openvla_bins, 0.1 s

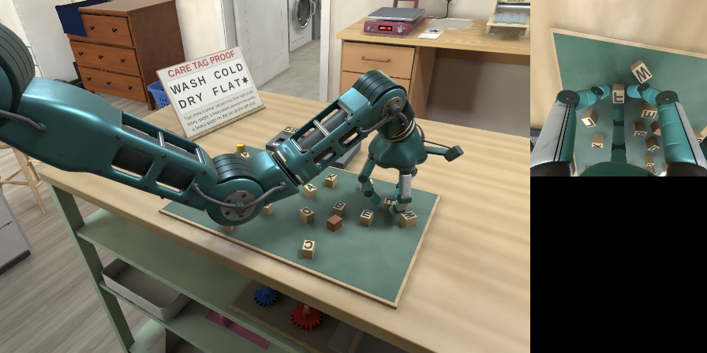R 242 45 737, 6 83 55, -80 37 -47, 31, tips 0 -24 153, 20 12 152, -20 12 152. Base. Camera 494, -6 -83 -55

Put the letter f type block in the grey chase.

128 128 128 128 128 128 37 128 129 128 127 128 128 129 128 128 128 128 128
